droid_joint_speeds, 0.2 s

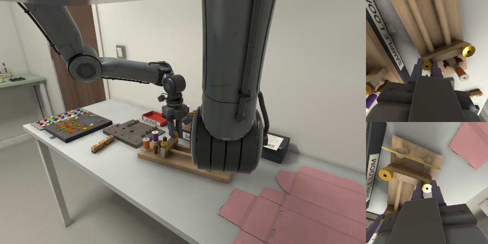R joints 3 0 -26 83 -18 -86 92, 392 -55 90, 0 0 -100, -73 -68 0, 25. L joints 22 14 -29 68 -72 -66 -19, 448 151 90, 0 0 -100, -92 38 0, 25. Torso joints 650. Base. Camera -168 -340 503, 73 53 -42, 59 -81 1

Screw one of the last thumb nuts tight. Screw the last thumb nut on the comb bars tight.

[-0.06, -0.06, -0.13, 0.03, 1.09, -0.01, 1.10, 1.00, 0.32, 0.26, -0.72, 0.00, -0.04, 0.51, -1.50, 1.00, 0.000, 0.000, 0.000, 0.00]
